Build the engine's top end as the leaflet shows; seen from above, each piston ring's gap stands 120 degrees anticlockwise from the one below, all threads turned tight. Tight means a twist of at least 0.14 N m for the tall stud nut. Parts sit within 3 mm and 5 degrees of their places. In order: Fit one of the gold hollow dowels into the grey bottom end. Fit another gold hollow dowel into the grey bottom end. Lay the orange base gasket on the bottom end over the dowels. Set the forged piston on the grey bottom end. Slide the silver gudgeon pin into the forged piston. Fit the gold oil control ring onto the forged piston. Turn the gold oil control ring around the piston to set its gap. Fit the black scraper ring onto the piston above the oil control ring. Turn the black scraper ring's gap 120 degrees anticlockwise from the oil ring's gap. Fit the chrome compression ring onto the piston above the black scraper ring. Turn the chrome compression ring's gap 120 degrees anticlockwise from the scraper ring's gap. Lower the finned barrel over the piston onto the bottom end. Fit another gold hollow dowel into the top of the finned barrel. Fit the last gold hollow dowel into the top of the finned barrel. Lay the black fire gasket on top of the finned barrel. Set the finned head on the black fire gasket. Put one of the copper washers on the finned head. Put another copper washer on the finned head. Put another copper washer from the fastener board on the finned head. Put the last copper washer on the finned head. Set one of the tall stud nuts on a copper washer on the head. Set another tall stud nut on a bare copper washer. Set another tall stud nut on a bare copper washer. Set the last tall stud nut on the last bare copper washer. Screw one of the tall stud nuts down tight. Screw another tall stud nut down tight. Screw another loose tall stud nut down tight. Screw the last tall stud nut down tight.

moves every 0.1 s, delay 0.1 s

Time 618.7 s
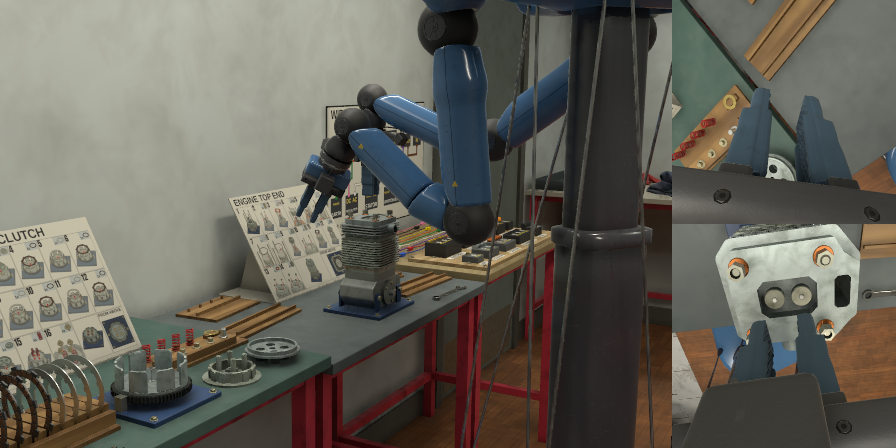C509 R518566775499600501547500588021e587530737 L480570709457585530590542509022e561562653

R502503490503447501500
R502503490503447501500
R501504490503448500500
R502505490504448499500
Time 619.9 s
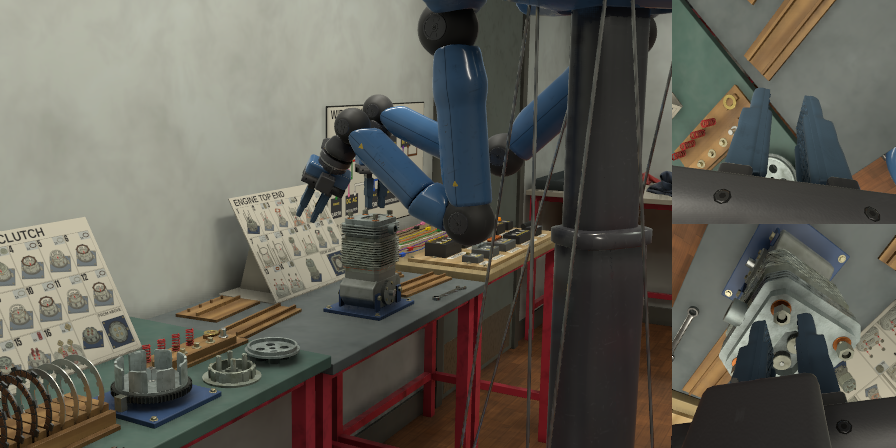C509 R521573763498600501404498471021e591537731 L480570709457585530590542509022e561562653

R501502499500486499500
R500502499500490499500
R500501500500494499500
hold
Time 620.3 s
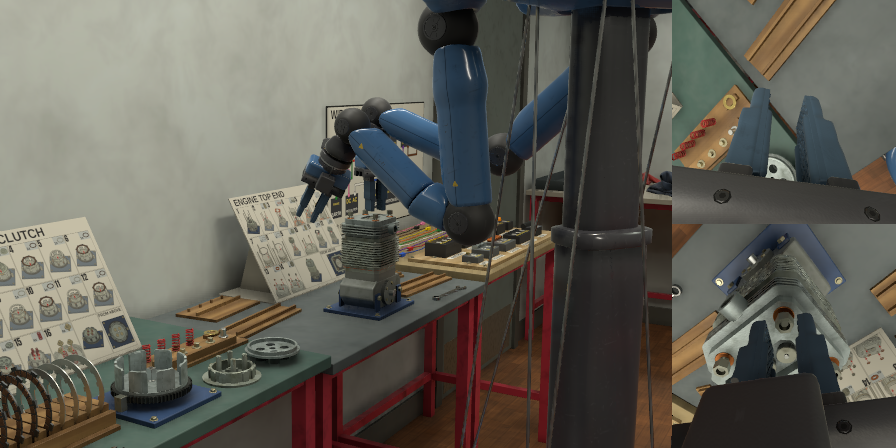C509 R521574763500600500414500449021e591537731 L480570709457585530590542509022e561562653

hold
R500501500500508500500
R500502499500517500500
R500502499500525500500
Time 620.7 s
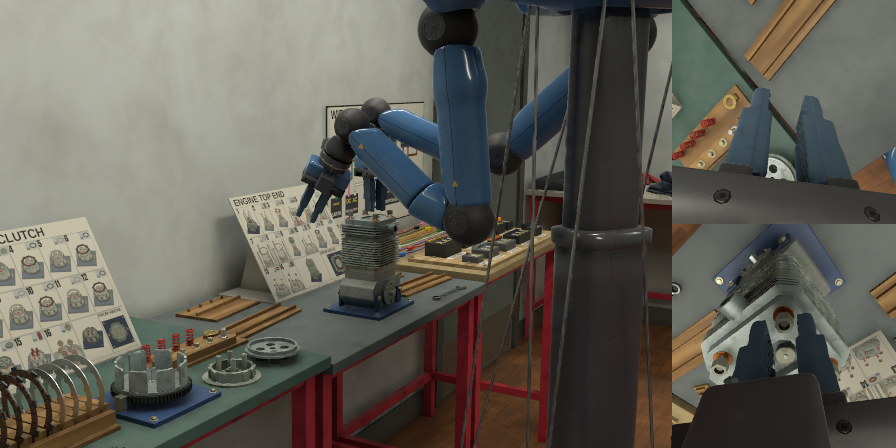C509 R521574763500600500413500452021e591537731 L480570709457585530590542509022e561562653

R501503500500530500500
R501503500500529500500
R500503500500524500500
R500505499500515500500
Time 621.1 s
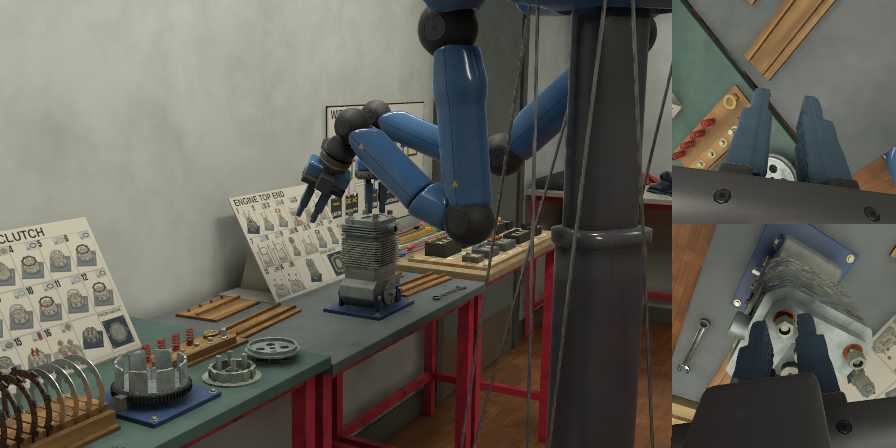C509 R521576763500600500400500491021e591537731 L480570709457585530590542509022e561562653

R500507499500507500479
R500505500
hold
hold
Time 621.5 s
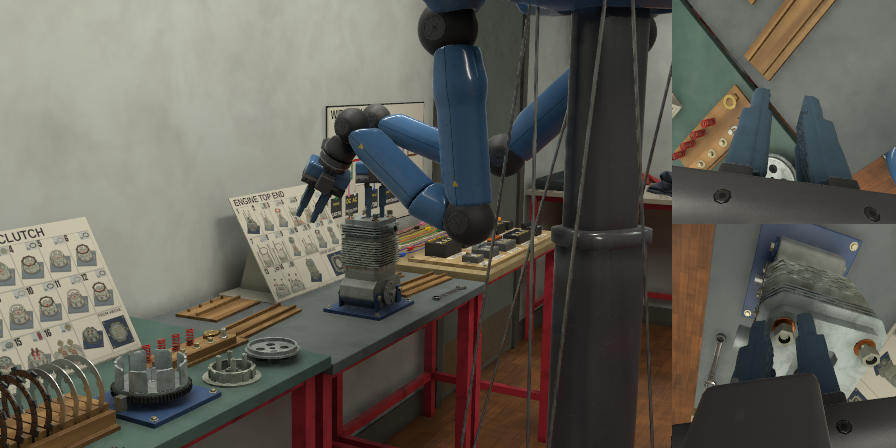C509 R521578763500600500400500506021e591538730 L480570709457585530590542509022e561562653

hold
R500500500
R500500500500504500500
R500500500500523500500
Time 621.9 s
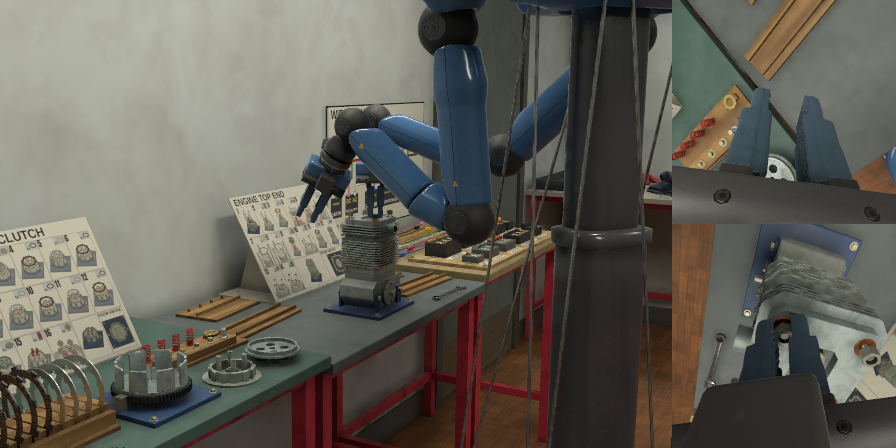C509 R521578763500600500400500506012e591538730 L480570709457585530590542509022e561562653

R500500500500544500500
R500500500500553500500
R500500500500554500500
R500500500500554500500
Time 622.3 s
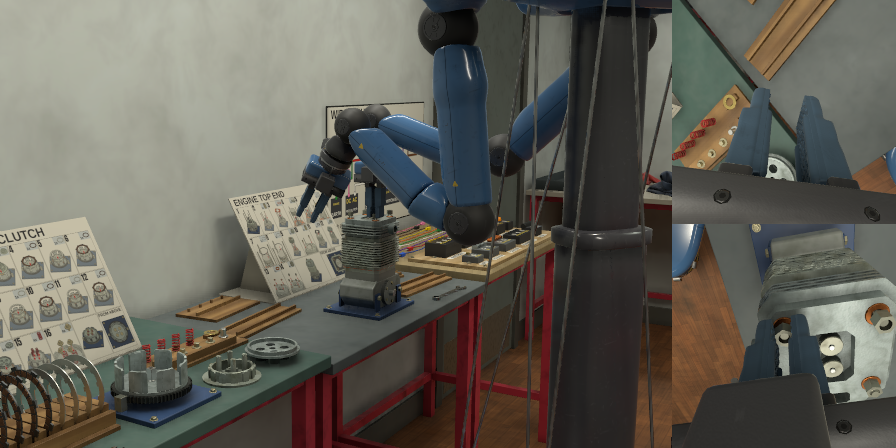C509 R521578763500600500419500558012e591538730 L480570709457585530590542509022e561562653

R500500500500555500500
R500500500500555500500
R500500500500555500500
R500500500500555500500
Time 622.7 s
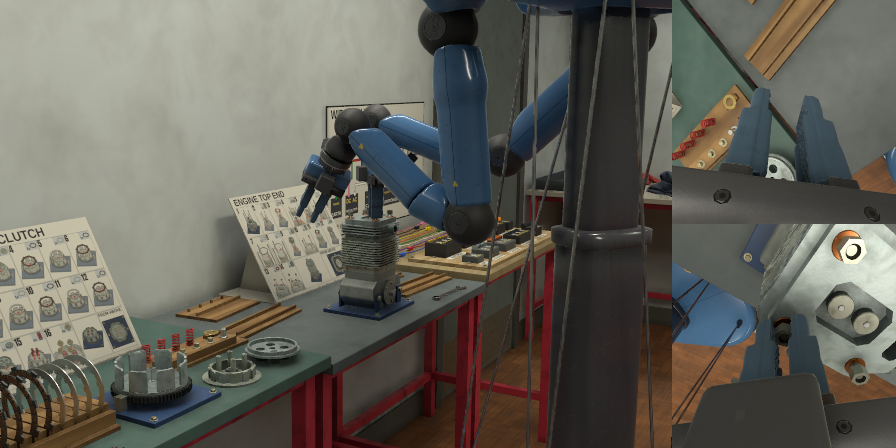C509 R521578763500600500489500599012e592538730 L480570709457585530590542509022e561562653

R500500500500555500500
R500500500500555500500
R500500500500554500500
R500499500500554500500
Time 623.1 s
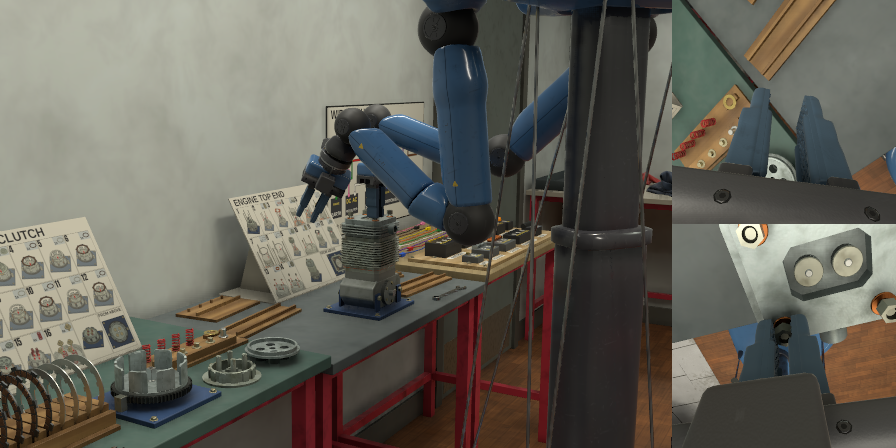C509 R521578763500600500567500574012e592538730 L480570709457585530590542509022e561562653

R500499500500555500500
R500499500500555500500
R500499500500555500500
R500499500500555500500
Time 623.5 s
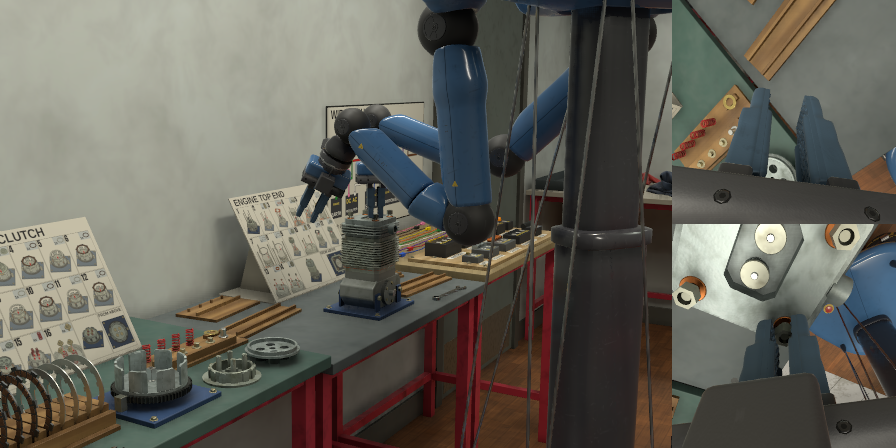C509 R521578763500600500600500500012e592538730 L480570709457585530590542509022e561562653

R500499500500555500500
R500499500500554500500
R500499500500554500500
R500499500500555500500
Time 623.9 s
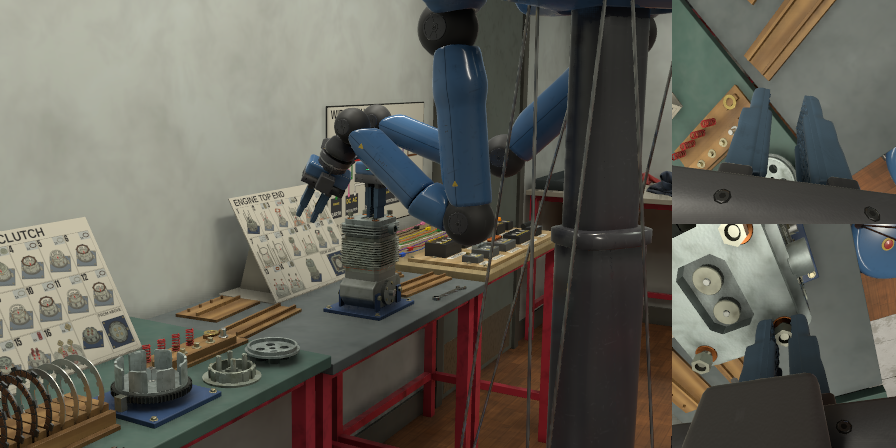C509 R521578763500600500566500425012e592538730 L480570709457585530590542509022e561562653

R500499500500551500500
R500499500500531500500
R500499500500511500500
hold
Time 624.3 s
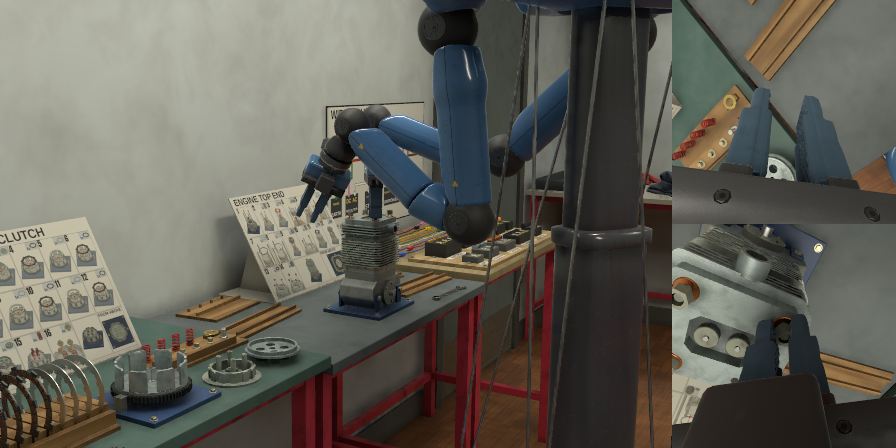C509 R521578763500600500504500400012e592538730 L480570709457585530590542509022e561562653

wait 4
R500498500
hold
hold
R500498500500500500510
R500498500500500500509
hold
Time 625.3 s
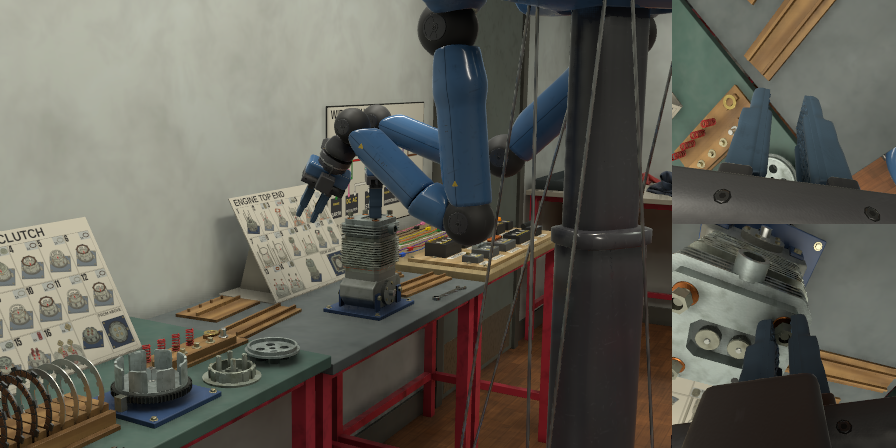C509 R521578763500600500502500400012e592538730 L480570709457585530590542509022e561562653

hold
R501501499500487500500
R500501499500464500500
R500501500500448500500
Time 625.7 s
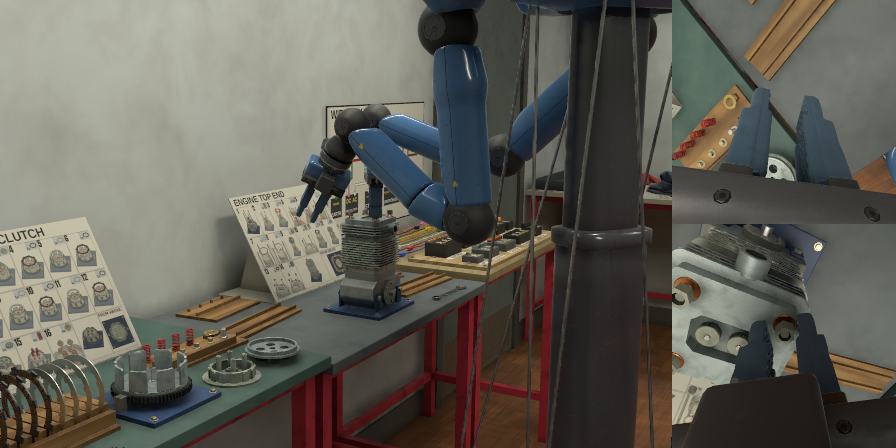C509 R521578763500600500505500400021e592538730 L480570709457585530590542509022e561562653

R500500500500444500500
R501500500500443500500
R501500500500443500500
R500500500500443500500
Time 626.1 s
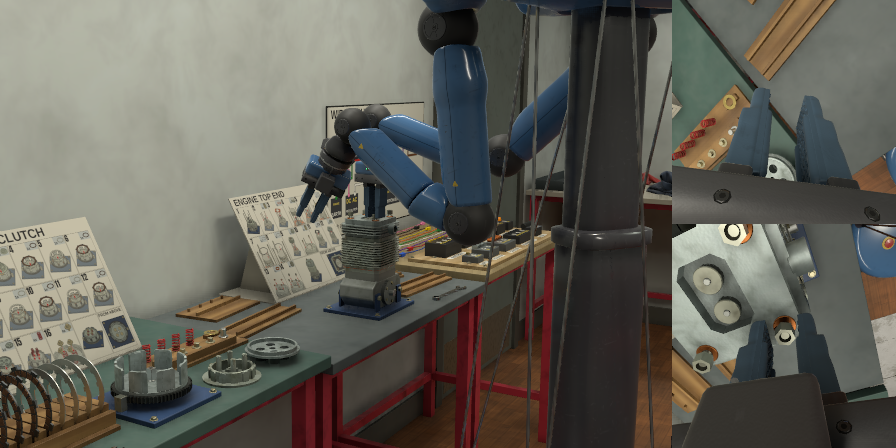C509 R521578763500600500580500441021e592538730 L480570709457585530590542509022e561562653

R500500500500443500500
R500499500500443500500
R500499500500444500500
R500500500500444500500
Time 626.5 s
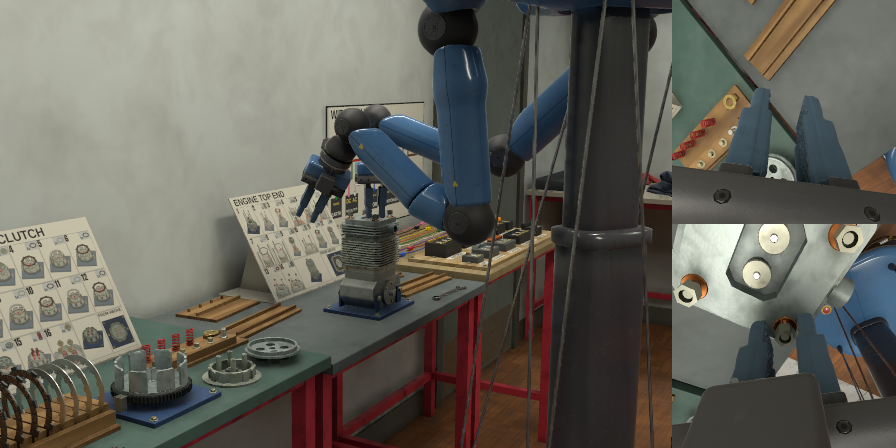C509 R521578763500600500597500524021e592538730 L480570709457585530590542509022e561562653

R500500499500443500500
R500500499500443500500
R500499500500443500500
R500499500500443500500
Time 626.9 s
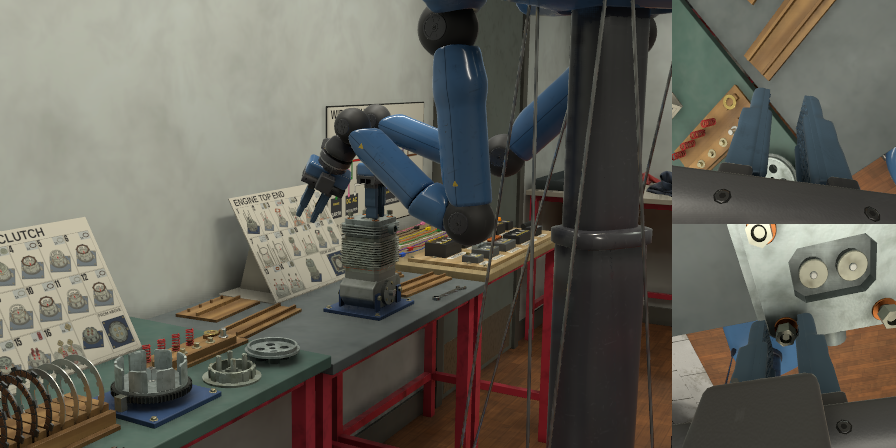C509 R521578763500600500545500590021e591538730 L480570709457585530590542509022e561562653

R501500500500444500500
R501500500500444501500
R500500500500443501500
R500500500501443500500
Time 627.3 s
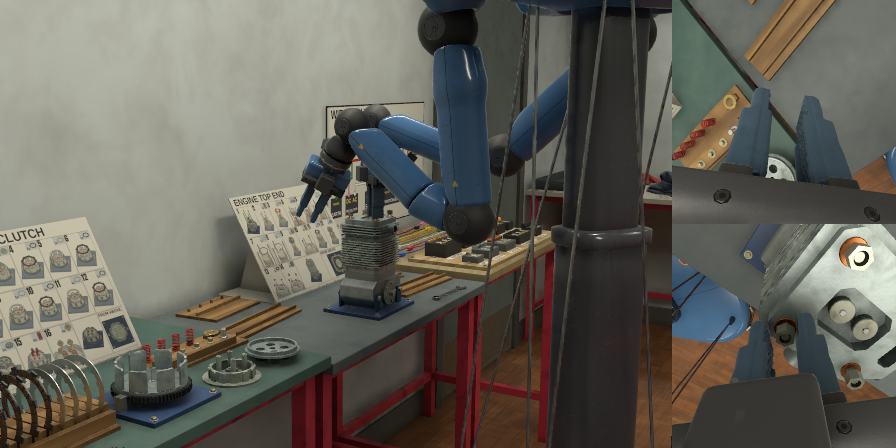C509 R521578763500600499460500592021e592538730 L480570709457585530590542509022e561562653

R500499500501443500500
R500499500500443500500
R500500500500443500500
R500500500500444500500
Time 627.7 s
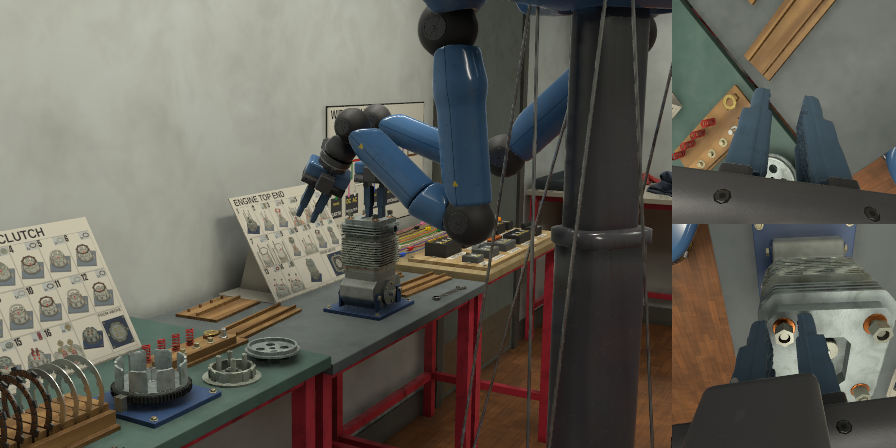C509 R521578763500600500404500528021e592538730 L480570709457585530590542509022e561562653

R500500500500444500500
R500500500500456500479
R500500500500479500500
hold
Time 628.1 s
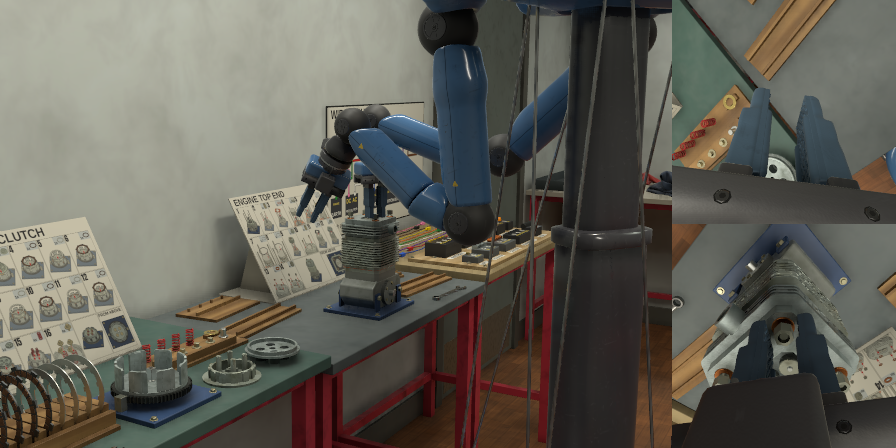C509 R521578763500600500412500452021e591538730 L480570709457585530590542509022e561562653

hold
R500499499
hold
R500499499500513500500
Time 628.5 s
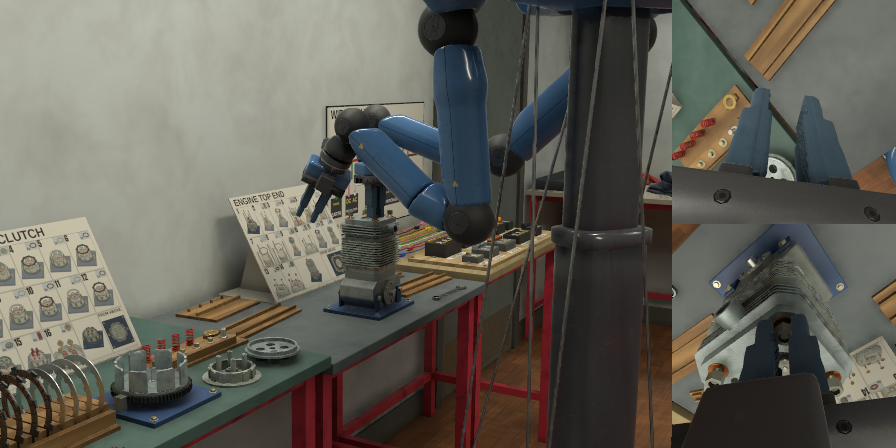C509 R521578763500600500415500448012e591538730 L480570709457585530590542509022e561562653

R500499499500536500500
R500499499500551500500
R500499499500556500500
R500499499500557500500
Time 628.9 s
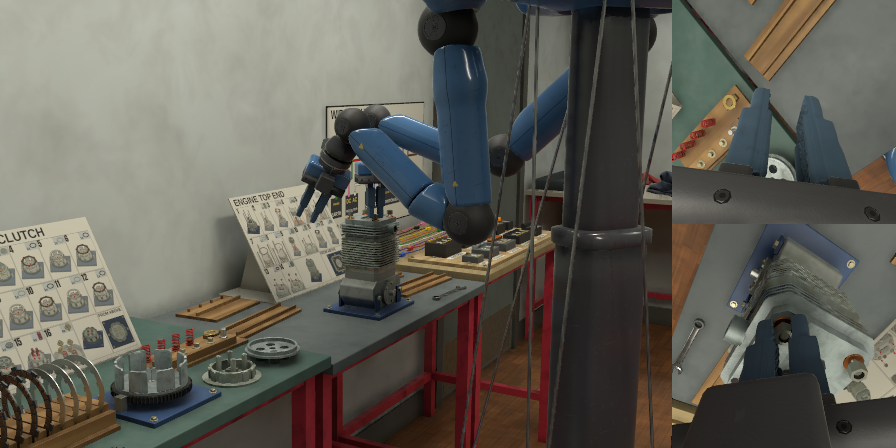C509 R521578763500600500400500492012e592538730 L480570709457585530590542509022e561562653

R500499499500557500500
R500499499500557500500
R500499499500556500500
R499499499500556500500
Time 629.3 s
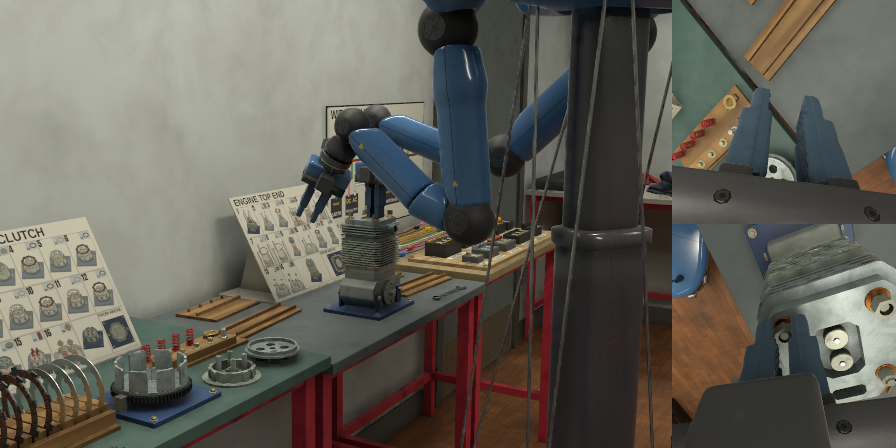C509 R521578763500600500430500572012e592538730 L480570709457585530590542509022e561562653

R499499499500557500500
R499499499500557500500
R499499500500557500500
R499499500500557500500
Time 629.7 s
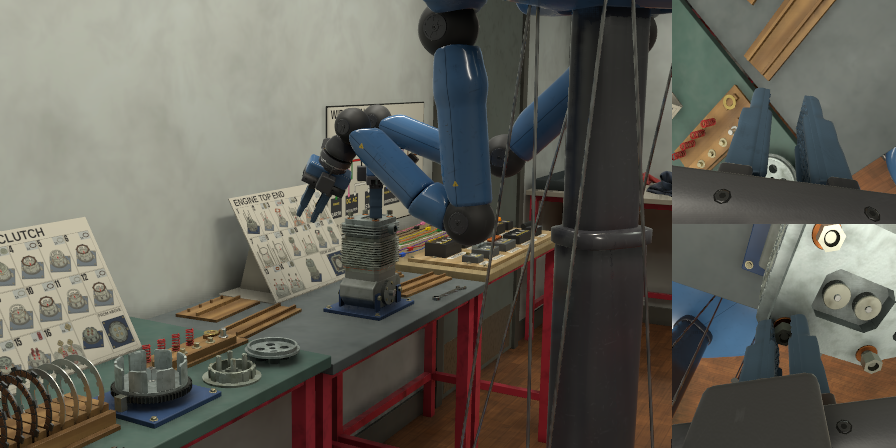C509 R521578763500600500510500600012e592538730 L481569709457585530590542509022e561562653

R499499500500557500500
R499499500500557500500
R499499500500556500500
R499499500500556501500
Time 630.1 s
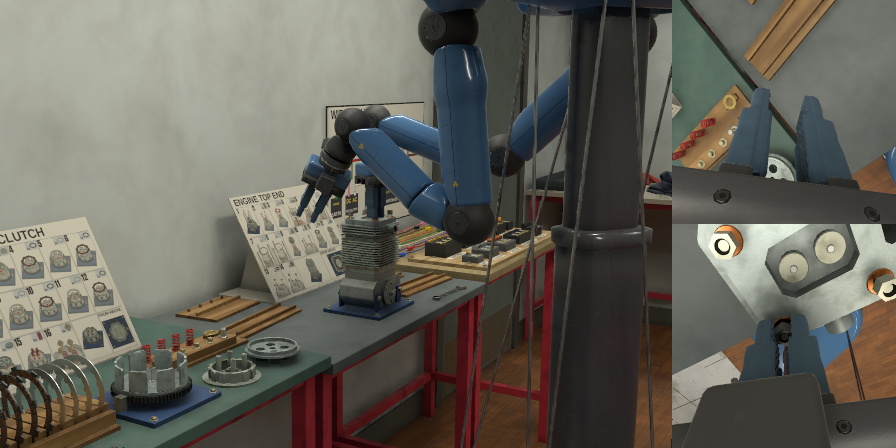C509 R521578763500600500583500556012e591538730 L481569709457585530590542509022e561562653

R500499500500557501500
R500499500500557500500
R500499500500557500500
R500499500500557500500
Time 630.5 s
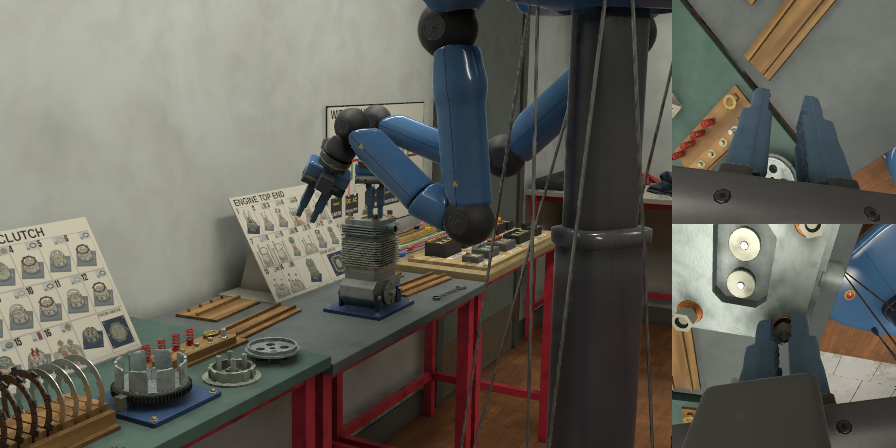C509 R521578763500600500596500473012e592538730 L480570709457585530590542509022e561562653

R500498500500557500500
R500498500500557500500
R500498500500557500500
R500498500500543500500
